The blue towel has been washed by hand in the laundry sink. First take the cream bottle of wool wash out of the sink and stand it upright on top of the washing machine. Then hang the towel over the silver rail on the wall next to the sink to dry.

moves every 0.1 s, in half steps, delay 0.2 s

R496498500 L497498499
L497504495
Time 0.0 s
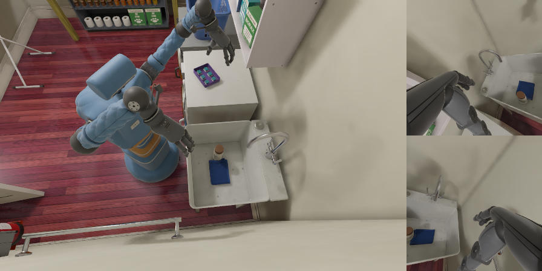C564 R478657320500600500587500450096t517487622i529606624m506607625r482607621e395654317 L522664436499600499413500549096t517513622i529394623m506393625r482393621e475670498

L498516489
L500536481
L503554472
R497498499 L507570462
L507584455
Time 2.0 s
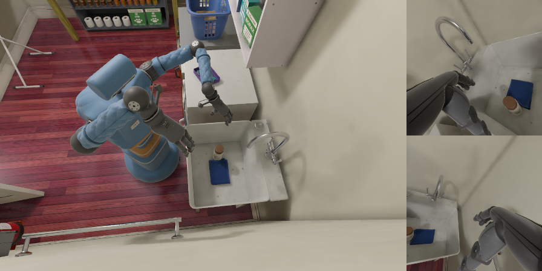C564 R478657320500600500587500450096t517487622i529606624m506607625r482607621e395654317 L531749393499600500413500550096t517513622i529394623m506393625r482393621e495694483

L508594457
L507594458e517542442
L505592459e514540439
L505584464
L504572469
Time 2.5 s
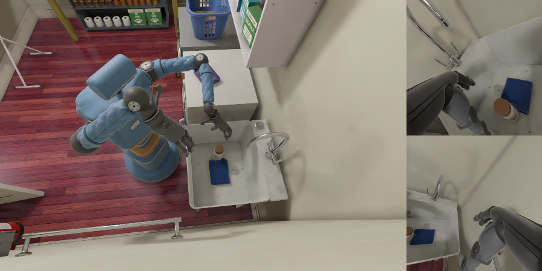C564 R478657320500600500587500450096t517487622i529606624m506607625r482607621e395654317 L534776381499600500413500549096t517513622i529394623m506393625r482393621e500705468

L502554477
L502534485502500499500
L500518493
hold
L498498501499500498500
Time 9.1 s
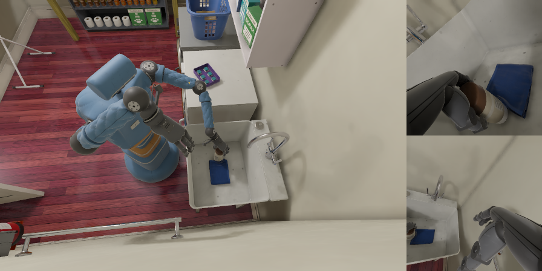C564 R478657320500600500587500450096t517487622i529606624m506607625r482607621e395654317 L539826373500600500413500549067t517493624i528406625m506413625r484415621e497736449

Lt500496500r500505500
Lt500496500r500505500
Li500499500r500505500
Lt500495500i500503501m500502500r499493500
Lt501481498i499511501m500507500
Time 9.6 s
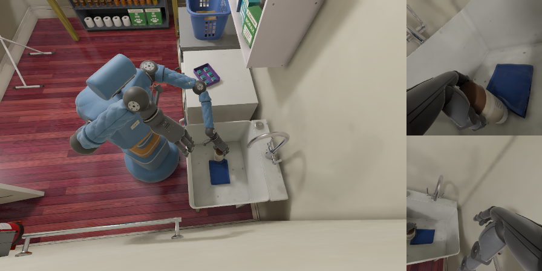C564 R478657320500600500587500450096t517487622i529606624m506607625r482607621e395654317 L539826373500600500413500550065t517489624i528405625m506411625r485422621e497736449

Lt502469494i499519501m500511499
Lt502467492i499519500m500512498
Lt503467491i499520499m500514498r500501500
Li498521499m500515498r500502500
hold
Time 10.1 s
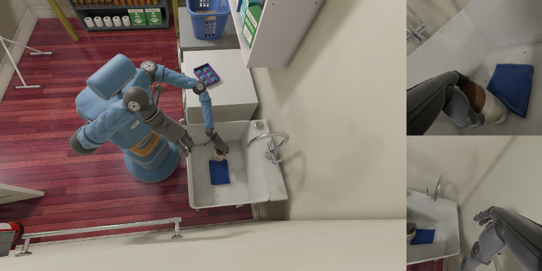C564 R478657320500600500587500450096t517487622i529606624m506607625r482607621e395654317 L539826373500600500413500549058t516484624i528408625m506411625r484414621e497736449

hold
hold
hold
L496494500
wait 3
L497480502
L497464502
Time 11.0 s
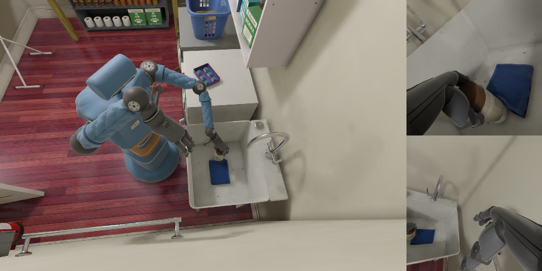C564 R478657320500600500587500450096t517487622i529606624m506607625r482607621e395654317 L539826373500600500413500549058t516484623i528408625m506411625r484416621e497736449

L499440503e509462511
L499418506e512450516
L500400507t505468492e512442523
L498392508e509438525
L500386507e506438525
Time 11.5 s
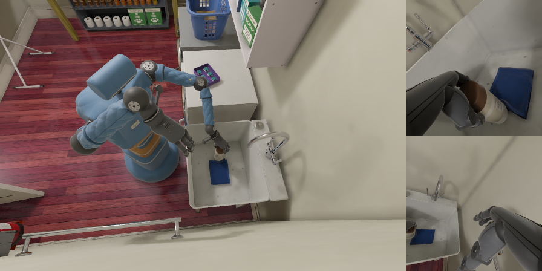C564 R478657320500600500587500450096t517487622i529606624m506607625r482607621e395654317 L539813374500600500413500549057t516484623i528409625m506412625r484416621e500725454

L500386507e502440522
L497388507e500444522
L497386507e497446518
L498388508e495446518
L500386507e492448514
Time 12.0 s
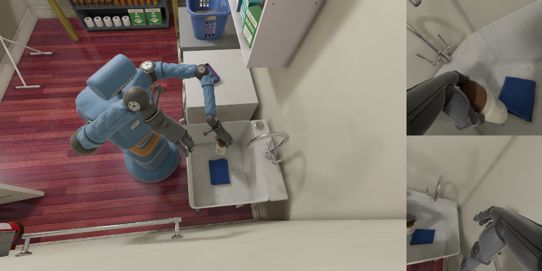C564 R478657320500600500587500450096t517487622i529606624m506607625r482607621e395654317 L539784376500600500413500550057t517484623i528409625m506413625r484416621e500709462

L497386507e491452513
L496388509e490454511
L498390515e488456515
L499392529e487460525
L498408549e487470539
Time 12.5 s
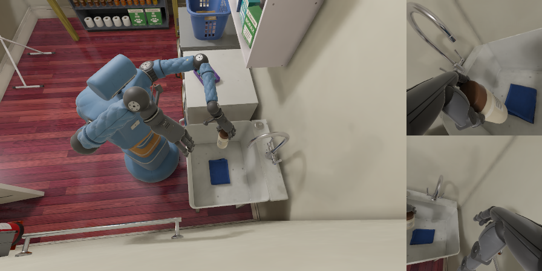C564 R478657320500600500587500451096t517487622i529606624m506607625r482607621e395654317 L539755378500600500413500550057t517484623i528409625m506413625r484416621e498695468

L498426568e484480557
L500448585e484496572
L499466600e480506584
L498480605e476514586
L498490605e473522584
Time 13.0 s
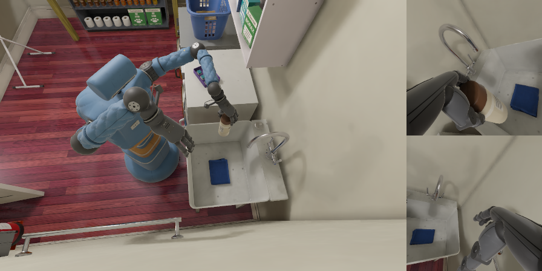C564 R478657320500600500587500450096t517487622i529606624m506607625r482607621e395654317 L539736395500600500413500550057t517484623i528409625m506413625r484416621e493691486

L498494605e467526582
L498496605
L498492605
L498492605
L498492605
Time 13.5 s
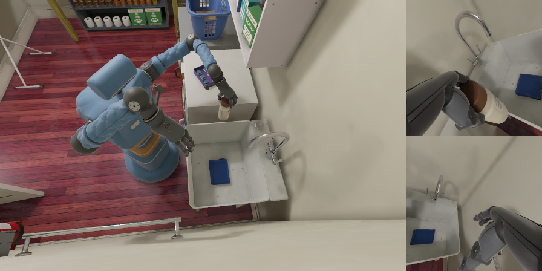C564 R478657320500600500587500450096t517487622i529606624m506607625r482607621e395655317 L539735425500600500413500550057t517484623i528409625m506413625r484416621e483699510

L497494604
L497494604
L497496604
L498502598
L498512587
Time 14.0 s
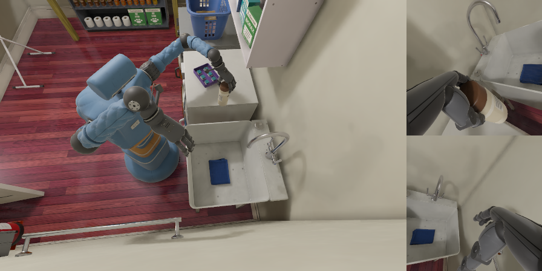C564 R478657320500600500587500450096t517487622i529606624m506607625r482607621e395655317 L539735454500600500413500550057t517484623i528409625m506413625r484416621e469711526

L499528565
L498538542
L497536521
L495524508
L496508500
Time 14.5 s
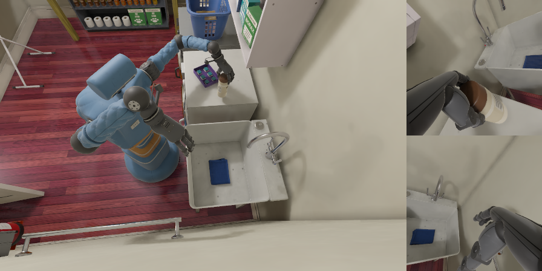C564 R478657320500600500587500450096t517487622i529606624m506607625r482607621e395655317 L540743473500600500413500550057t517484623i528409625m506413625r484416621e461718532

hold
hold
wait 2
L498492497
hold
hold
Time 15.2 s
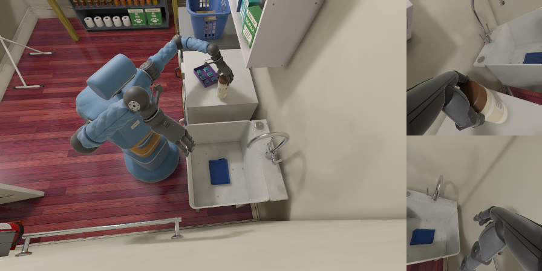C564 R478657320500600500587500450096t517487622i529606624m506607625r482607621e395655317 L539746473500600500413500550057t517484623i528409625m506413625r484416621e460719532

hold
L497500499
L497508499
L496512498
L496512498
L497510499
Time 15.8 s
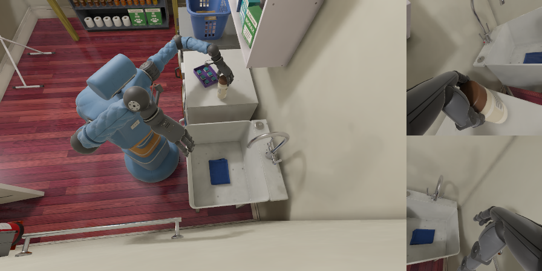C564 R478657320500600500587500450096t517487622i529606624m506607625r482607621e395655317 L540748473500600500413500550057t517484623i528409625m506413625r484416621e460719532

L496506500
L496500500
hold
hold
L497498499t503475495i499515500m500510499
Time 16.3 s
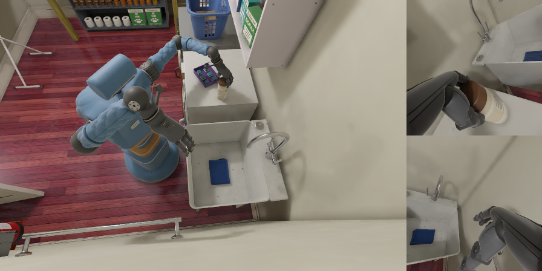C564 R478657320500600500587500450096t517487622i529606624m506607625r482607621e395655317 L540751473500600500413500550057t517484623i528409625m506413625r484416621e459719532

Lt501491499i500505500m500503499
Lt500501500i500499500m500499500r500499500
Lt500501500i500499500m500499500r500498500
Lt500502500i500499500m500499500r500497500
L496496500t500502500i500499500m500498500r500497500
Lt500506500i500496501m500495500r499494500
Lt500516500i501489499m500488500r499490500
Lt500519500i501488498m500485500r499486500
Lt500520498i501491497m500488500r499486500
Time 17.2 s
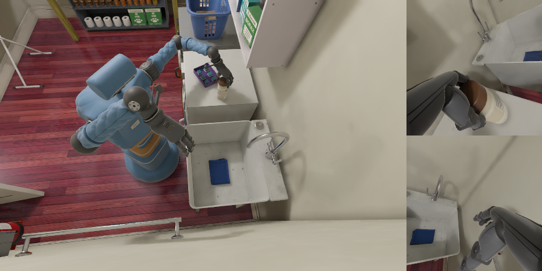C564 R478657320500600500587500450096t517487622i529606624m506607625r482607621e395655317 L540751473500600500413500550069t517490624i528402625m506407625r484410621e459719532

Li501495498r499490500
Lr499494500
Li500497498
L497494499
L497482499i500499499
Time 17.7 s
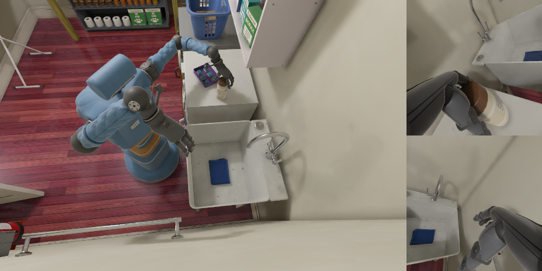C564 R478657320500600500587500450096t517487622i529606624m506607625r482607621e395655317 L539751473500600500413500550096t517512622i529392623m506393625r482393621e459719532

L496468498
L496450498
L497434499i500499500
L499424498
L497424499
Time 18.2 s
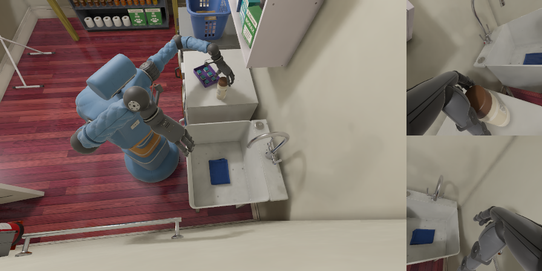C564 R478657320500600500587500450096t517487622i529606624m506607625r482607621e395655317 L539741473500600500413500550096t517513622i529395624m506393625r482393621e461717531

L497440499
L497460499
L497478499
hold
hold
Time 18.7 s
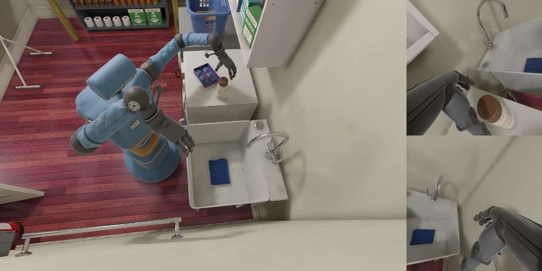C564 R478657320500600500587500450096t517487622i529606624m506607625r482607621e395655317 L540728473500600500413500550096t517513622i529394623m506393625r482393621e465714529

hold
hold
hold
L497498499
hold
L496498500
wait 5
L498496497500498500500t500497501i500501500r500501500
L496498486t500488502i499506502m500506500r501506500
L492498469502496499500t500482502i499511502m500511500r501512500
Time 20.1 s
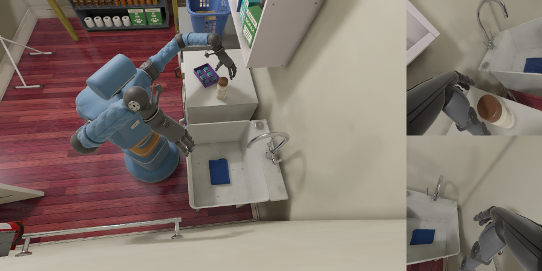C564 R478657320500600500587500450096t517487622i529606624m506607625r482607621e395655317 L539728473500600500413500549096t517512622i529394623m506393625r482393621e465714529

L489498445502492499500i499515501m500512500r501511500
L488498425500490500500t500489500m500512500r501511500
L487498409500488500500t500490500i499508499m500512500r501511500
L484498396500486500500t500488500i499510500m500512500r501511500
L483498390499486498500t500486500i499511500m500512500r501511500
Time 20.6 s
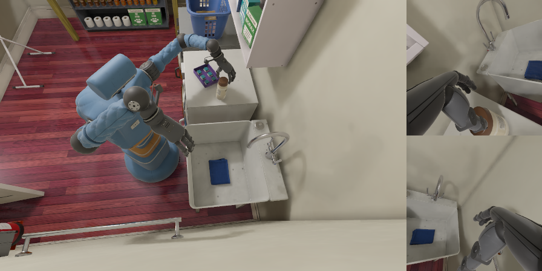C564 R478657320500600500587500450096t517487622i529606624m506607625r482607621e395655317 L538729457500600501410500543065t517492624i527411625m506410625r483409621e471710524

L483498390499486498500i499512500m500512500r501511500e553462438
L484500392498486501500t500492500i499511500m500512500r501512500e552456429
L484498392498484501500t500500499i500502499m500501499r501508500e549456424
L484500392499484498500t501488497i499508499m500504499r501507499
L484502392499486498500t500498500i500504500m500504500
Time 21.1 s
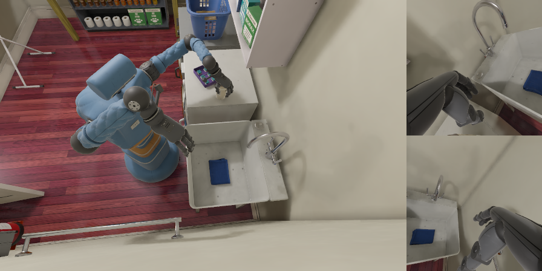C564 R478657320500600500587500450096t517487622i529606624m506607625r482607621e395655317 L534730427499600500404499529035t517478624i526426625m506426625r485426621e485699507

L485506394500484500500t501491498i499507499m500505499r500503500
L485510394500484500500t500504501i500500501m500500501
L485518394499484498500t500499500i500502500m500501500e526476391
L487524394499484498500t501490498i500506499m500503500
L488530399499482498500t499500500i500502500m500501500
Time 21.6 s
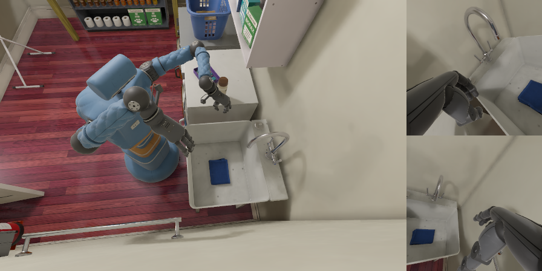C564 R478657320500600500587500450096t517487622i529606624m506607625r482607621e395655317 L531733398500600500401500515027t517473623i526431625m506429625r485430621e495691479

L490540402500482500500t499504501i500498500m500501500
L493550407499482498500
L495560413499482498500t500505501
L497570424499482498500e493536400
L499578432499482498500e488540406
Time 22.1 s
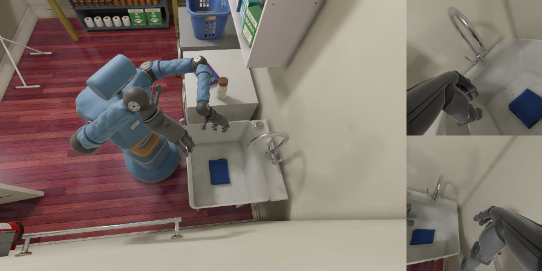C564 R478657320500600500587500450096t517487622i529606624m506607625r482607621e395655317 L529746371500600501400500498027t516475624i526431624m506431624r485430621e497695449

L502586444499482498500e486550419
L503594456497482499500e486560426
L506600468498484501500e485564439
L508600476499486498500
L506602484499488498500
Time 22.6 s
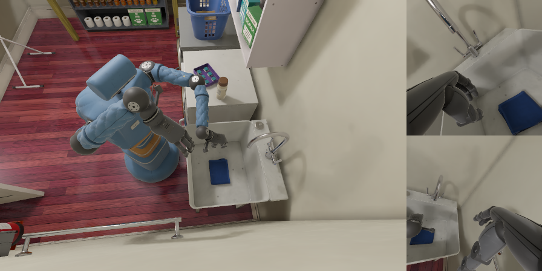C564 R478657320500600500587500450096t517487622i529606624m506607625r482607621e395654317 L530771356499600501402499480028t517475624i526431624m506431624r485430621e493708428

L504604488499492498500
L502604492499494498500
L500602496500496500500e471566466
L500590500e472556471
L500572500
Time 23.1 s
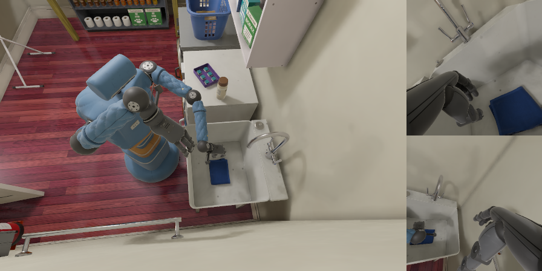C564 R478657320500600500587500450096t517487622i529606624m506607625r482607621e395654317 L532800353500600501404500473028t517475624i526431624m506431624r485430621e487727418

L498550501
L497532502499500498500
L498512504
hold
L499496503
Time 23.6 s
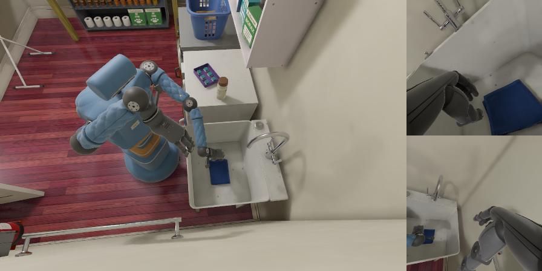C564 R478657320500600500587500450096t517487622i529606624m506607625r482607621e395654317 L532814352500600501404500472028t517475624i526431624m506431624r485430621e483736415

hold
L498496501
R498502501
R498510501e513520494 L497494502e507510503
R498518501e516530492 Le516512506
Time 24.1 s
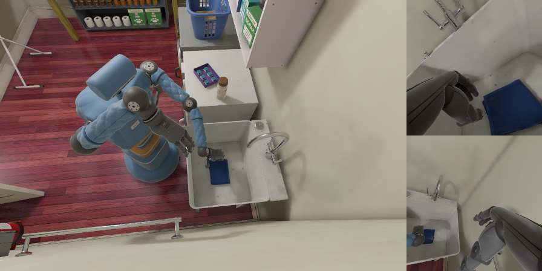C564 R478657320500600500587500450096t517487622i529606624m506607625r482607621e395655317 L532814352500600500404500472028t517475624i526431624m506431624r485430621e483736415

R501524502e516534492 Le519512507
R498526501e515536490 Le520510506
R497530502e516542488 Le523512507
R498534501e516546488 Le526514507
R498538501e516546488 Le526516507
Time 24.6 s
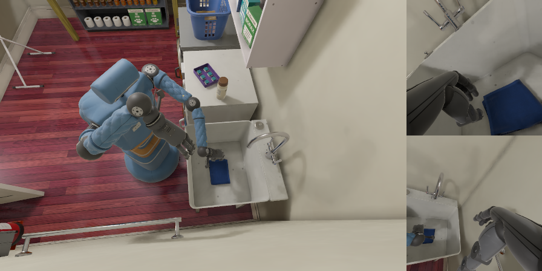C564 R479665319500600500587500450096t517487622i529606624m506607625r482607621e398664313 L532814352500600500404500472028t517475624i526431624m506431624r485430621e489738418

R498538504e516546488 Le526518507
R498536504e516546488 Le523518507
R497534502e516544488 Le522518505
R495532503e516542488 Le518518503
R495530503e514538489 L499498503e515518502
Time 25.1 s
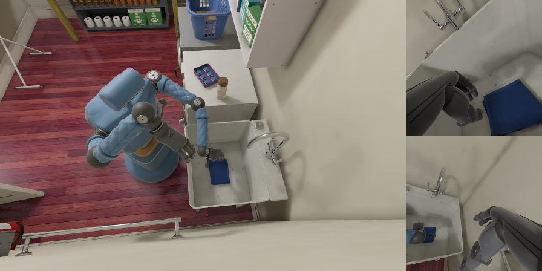C564 R479676319500600500587500450096t517487622i529606624m506607625r482607621e401676309 L532813352500600500404500473028t517475624i526431624m506431624r485430621e497742421

R495524503e514532491 L499498503e513516501
R495516503e513526494 L498498501e509514499
R495510503e512520497 L498500501e505510497
Re511512498 Le502508496
R498498504
